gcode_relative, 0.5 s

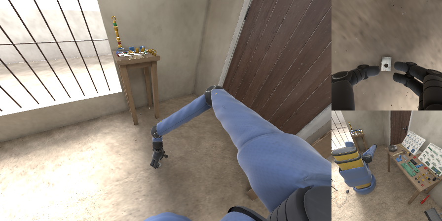R 612 -77 48, -1 1 -100, -70 71 2, 31, tips 0 -27 159, 15 26 160, -15 26 160. Base. Head -14 38. Camera 138 -24 983, 76 -19 -62, -24 -97 0

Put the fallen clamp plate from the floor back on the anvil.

G91 G1 X3.3 Y4.1 Z-37.5 A0.0 B0.2 C0.5 S31.2
